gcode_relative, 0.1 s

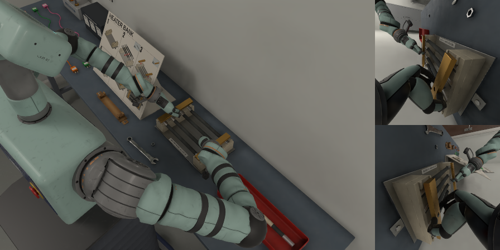R 455 -139 59, 63 -9 -77, 14 99 0, 11, tips 13 23 91, 14 55 92, 5 38 53. L 490 83 62, 64 -8 -77, 12 99 0, 10, tips 11 -23 90, 15 -54 91, 5 -37 53. Base. Camera -108 -540 1011, 46 44 -77, 68 -74 -1

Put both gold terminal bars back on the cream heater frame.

T1 G91 G1 X0.1 Y-0.9 Z-1.3 A0.0 B0.0 C0.0 S0.0
T2 G91 G1 X-0.1 Y0.4 Z-3.1 A-0.1 B0.0 C0.6 S0.0
